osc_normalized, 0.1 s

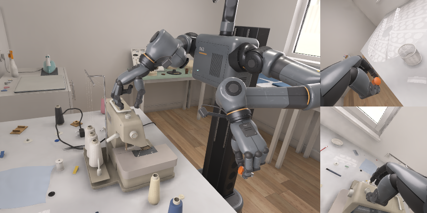R 618 176 1053, 0 0 -100, 95 -31 0, 32, tips 17 22 124, 26 71 124, 6 71 125, -13 40 67. L 407 500 950, -18 10 -98, -30 -95 -4, 9, tips 15 -25 124, 24 -57 124, 6 -46 63, -14 -43 56. Base. Camera 850 768 1312, -47 -79 -38, -87 49 6

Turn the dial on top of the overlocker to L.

[-0.003, -0.005, -0.055, 0.000, 0.000, 0.000, 0.33, 0.000, 0.000, 0.000, 0.000, 0.000, 0.000, 0.000, 0.000, 0.000, 0.000, 0.000, 0.000, 0.000, 0.000, 0.000, 0.000, 0.000, 0.000, 1.00, 0.000, 0.000, 0.000, 0.000, 0.000, 0.000, 0.000, 0.000, 0.000, 0.000, 0.000, 0.000, 0.000, 0.000, 0.000]
